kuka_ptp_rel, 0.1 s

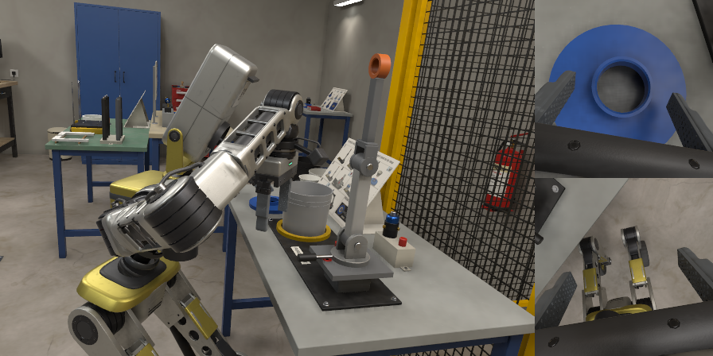R joints 119 34 -70 104 -55 115 -97, 320 -119 258, 0 0 -100, 0 -100 0, 110. L joints -50 24 108 110 90 -102 -39, 52 596 53, 61 12 -78, 19 -98 0, 100. Torso joints 229. Base. Camera 552 -816 538, -33 91 -27, 93 36 8

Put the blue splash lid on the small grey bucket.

L: PTP_REL {A1 0.50, A2 -0.14, A3 -1.06, A4 0.06, A5 -0.71, A6 0.68, A7 -0.17}
